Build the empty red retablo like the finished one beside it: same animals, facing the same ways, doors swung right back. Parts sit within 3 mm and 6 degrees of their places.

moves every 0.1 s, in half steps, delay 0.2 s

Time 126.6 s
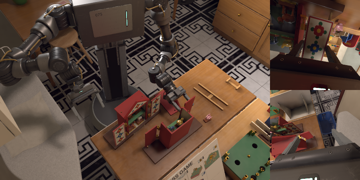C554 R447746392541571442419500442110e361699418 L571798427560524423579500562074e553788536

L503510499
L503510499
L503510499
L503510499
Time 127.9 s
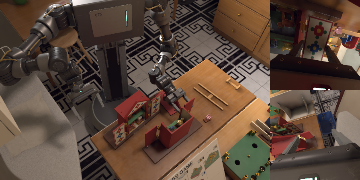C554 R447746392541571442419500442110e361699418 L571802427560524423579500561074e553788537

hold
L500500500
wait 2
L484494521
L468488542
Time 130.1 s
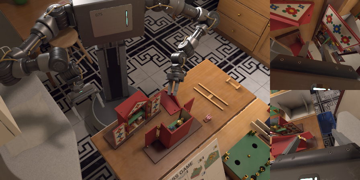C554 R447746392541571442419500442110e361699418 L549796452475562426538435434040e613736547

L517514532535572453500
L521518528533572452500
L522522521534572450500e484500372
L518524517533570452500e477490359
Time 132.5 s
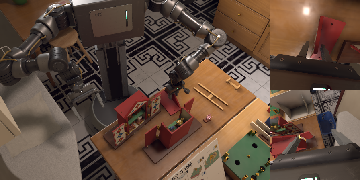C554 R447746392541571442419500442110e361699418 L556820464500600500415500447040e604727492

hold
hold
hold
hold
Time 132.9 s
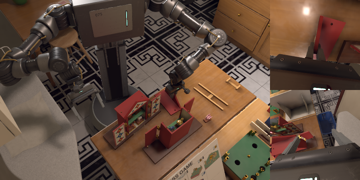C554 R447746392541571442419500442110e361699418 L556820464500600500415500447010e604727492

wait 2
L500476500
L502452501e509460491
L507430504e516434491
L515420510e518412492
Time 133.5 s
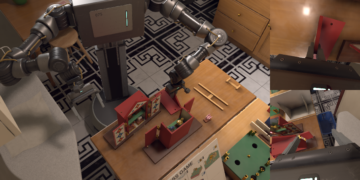C554 R448746392541571442419500442110e361699418 L556816464500600500415500447010e605724491

L520404509e520396497
L523392504e519384503
Re500502500 L521386495e513386509
L517384486e503384506
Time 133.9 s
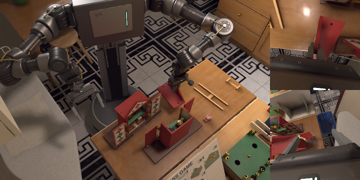C554 R447746392541571442419500442110e361700418 L560795465500600500415500447010e608704490

L512386475502496501500e496392507
L506388464500490500500e486396501
L500390454500468500500e480406498
L495394447500444500500e469408490
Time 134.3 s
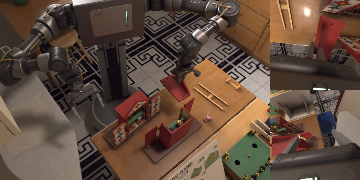C554 R447746392541571442419500442110e361700418 L562771459500600500418500442010e608682492

L492402441502432501500e462414486
L486404430500428500500e457422479
L479412422500428500500e446426470
L477424414500428500500e440438460
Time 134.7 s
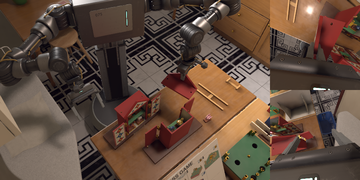C554 R447746392541571442419500442110e361700418 L561754449500600501449500414010e601664489

L470440406500428500500e435458448
L464458400498428499500
L459488397498426499500
L457518401500426500500e422510425
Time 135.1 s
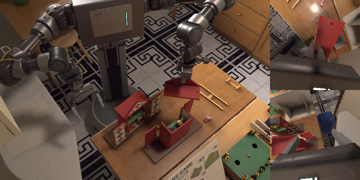C554 R447746392541571442419500442110e361700418 L555741430500600501497501400010e588655479

L457548412500430500500e429526429
L460566428498434499500e443548434
L472570452498446499500e467556452
L485564469497460501500
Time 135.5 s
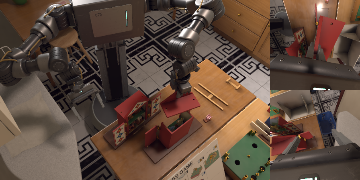C554 R447746392541571442419500442110e361700418 L546748412500600501546501411010e574661464

L499552481497478501500
L504542489
L504526493
L502514496
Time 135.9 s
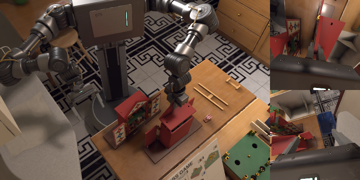C554 R448746392541571442419500442110e361700418 L545760407499600500562500421010e571669459

L502506496
L503506499
hold
hold
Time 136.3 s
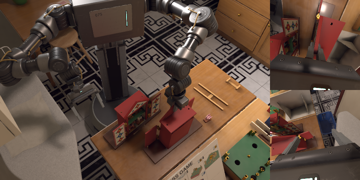C554 R447746392541571442419500442110e361700418 L545762406499600500562500421010e571671458

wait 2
L500500500
L502502501
L502506501
L502506501
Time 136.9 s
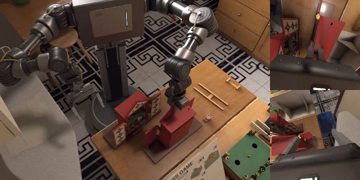C554 R447746392541571442419500442110e361700418 L545762406499600500562500421010e571671458

L500506500
L500506500
L500506500
L500506500
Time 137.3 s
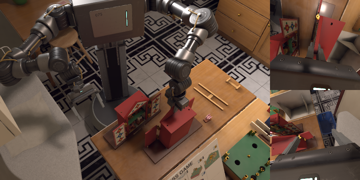C554 R447746392541571442419500442110e361700418 L545764406499600500562500421010e571673458

L500504500
L500504500
L500506500
L500506500
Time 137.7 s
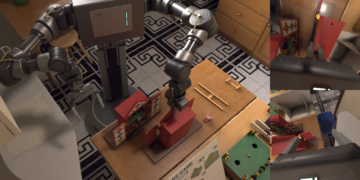C554 R447746392541571442419500442110e361700418 L545765406499600500562500421010e571673458

L500506500
L500506500
hold
L500502500
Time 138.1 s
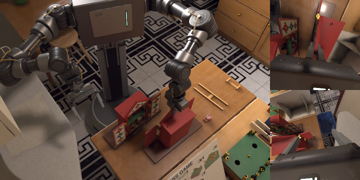C554 R447746392541571442419500442110e361700418 L545767406499600500562500421010e571674458

hold
hold
L500500500500500500516
hold
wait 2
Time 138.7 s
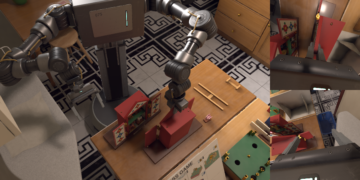C554 R447746392541571442419500442110e361700418 L545767406500600500562500421010e571675457

L499500502
hold
hold
hold
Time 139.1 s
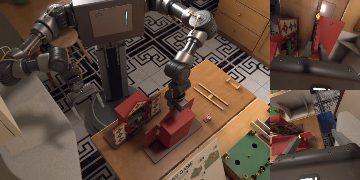C554 R447746392541571442419500442110e361700418 L545767406500600500562500421026e571675457

L502476501
L502452501
L504432500495502497500
L515430502486506492500e512444527
L544436504472514485500
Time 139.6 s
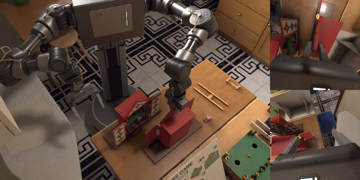C554 R448746392541571442419500442110e361700418 L545761406500600500561500421026e572670459

L573450508458520477500
L598470513449524472500
L608486516447526473500
L608494516448524474500
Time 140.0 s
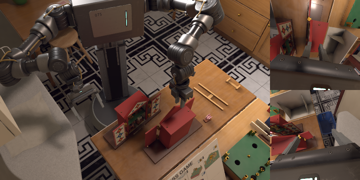C554 R447746392541571443419500442110e361700418 L556749407511597476551474418026e584661472

L601496515450524475500
L583494511458520477500e587556594
L565492511468514483500e569556582
L536494506482508490500
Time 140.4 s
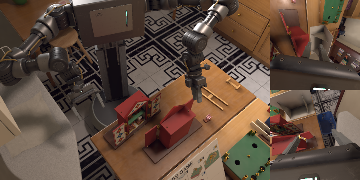C554 R448746392541571442419500442110e361700418 L577748410520579442529439426026e604668492

L513496501493502496500
hold
L496500498
hold
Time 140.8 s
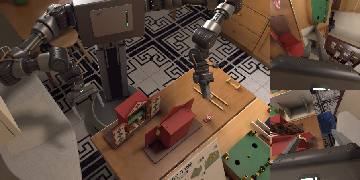C554 R448746392541571442419500442110e361700418 L583747411522571433522429433026e609673498

hold
hold
L502500501
hold
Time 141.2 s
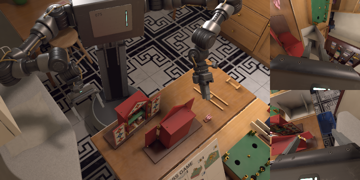C554 R447746392541571442419500442110e361700418 L583747411522571433522429433026e609673498

hold
hold
hold
L500500530500500500540
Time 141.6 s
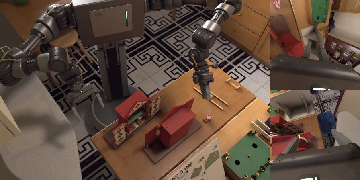C554 R447746392541571442419500442110e361700418 L583747411522571433522430433026e609673498

L499500559500500500540
L500500587498500499540
L500498600500500500540
L499500593500500500540
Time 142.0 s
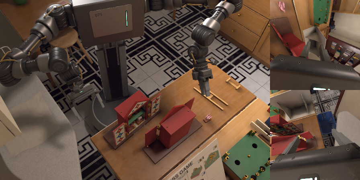C554 R447746391541571443419500442110e361700418 L583747421522571433522429433047e612674505

L500500571500500500539e519516549
L499500538e511514529
hold
hold
